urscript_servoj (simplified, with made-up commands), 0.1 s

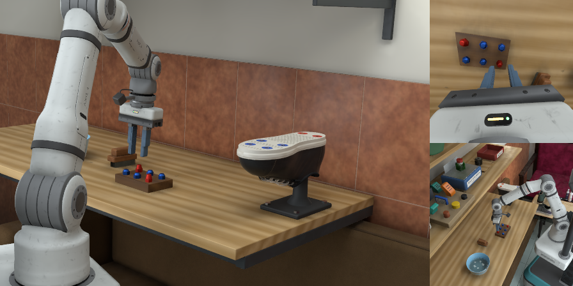R joints -44 19 101 4 61 14, 409 357 80, -6 3 -100, -46 88 5, 29. Torso joints 321. Base. Camera -330 -1206 478, 52 83 -21, 85 -52 4
servoj([-0.7692, 0.3299, 1.7705, 0.0688, 1.0617, 0.2504])
rq_move(187)
set_torso([0.321])
set_base([0.000, 0.000, 0.0000])

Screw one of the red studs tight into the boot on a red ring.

servoj([-0.7874, 0.3327, 1.7955, 0.0163, 1.0220, 0.1982])
set_base([0.000, 0.000, -0.0007])
